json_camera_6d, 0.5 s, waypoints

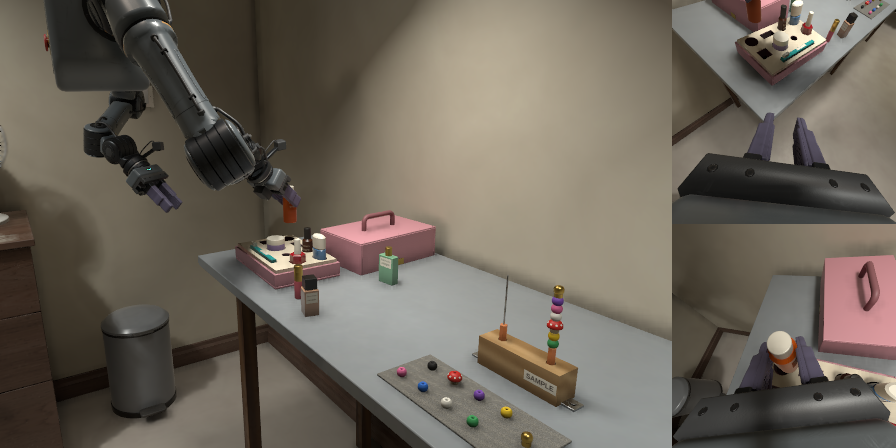R -124 -64 1387, 47 47 75, 80 15 -59, 34. L -437 -52 1392, 69 72 -8, -35 25 -90, 29. Base. Camera 453, -1 -97 -26
{"right": {"position": [-0.124, -0.064, 1.387], "rotation": [0.385, -0.872, 0.301, 0.796, 0.150, -0.586], "gripper": 0.034}, "left": {"position": [-0.437, -0.052, 1.392], "rotation": [0.627, -0.654, -0.424, -0.353, 0.246, -0.903], "gripper": 0.029}, "base": [0.000, 0.000, 0.000]}

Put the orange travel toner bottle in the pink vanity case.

{"right": {"position": [-0.135, -0.031, 1.412], "rotation": [0.384, -0.872, 0.302, 0.799, 0.150, -0.583], "gripper": 0.000}, "left": {"position": [-0.437, -0.052, 1.392], "rotation": [0.631, -0.654, -0.418, -0.345, 0.246, -0.906], "gripper": 0.029}, "base": [0.000, 0.000, 0.000]}
